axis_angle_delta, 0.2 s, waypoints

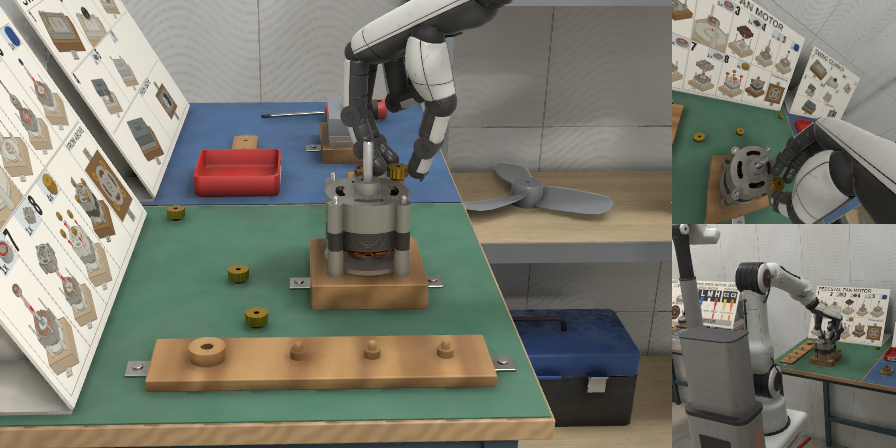R 575 -44 127, -1 0 -100, 75 -67 -1, 18, tips 18 44 176, 35 82 177, 8 84 178, -14 60 80, -31 59 73. Camera 729 882 450, -9 -92 -39, -100 10 0

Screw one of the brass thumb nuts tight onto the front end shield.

position: 0.0 0.1 0.0; rotation: 0.02 -0.02 1.00 24.5; gripper: 2.4; thumb: 0.3 -0.1 0.0; index: -0.1 0.6 0.1; middle: 0.0 0.5 0.0; ring: 0.0 -0.3 0.9; little: 0.1 -0.3 0.8
